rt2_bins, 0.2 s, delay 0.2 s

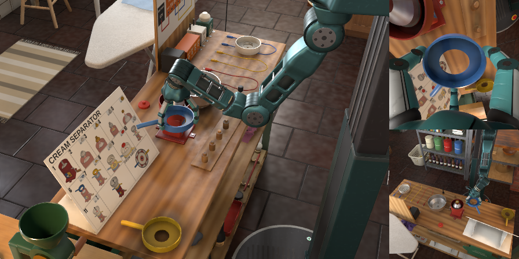R 500 -90 201, 0 0 -100, -40 91 1, 117, tips 0 -67 154, 58 34 154, -58 33 154. Base. Camera 309 1237 1290, 7 -76 -65, -99 -11 1

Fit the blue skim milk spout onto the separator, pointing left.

0 134 93 144 128 128 154 78 128 128 128 128 128 128 128 128 128 128 128 128
